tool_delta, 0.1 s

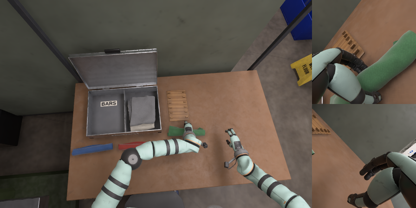R 392 969 170, -4 88 47, -8 -47 88, 40, tips 13 13 104, 18 66 105, 4 66 105. L 184 1029 210, 0 100 0, 1 0 -100, 47, tips 13 -9 104, 17 -69 105, 4 -69 105. Base. Camera 1891, 0 94 35, 100 0 0

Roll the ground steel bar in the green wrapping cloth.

R500500500500500500501t500500500 L502500499500500500499t500500500i500499500m500500500 B500500500
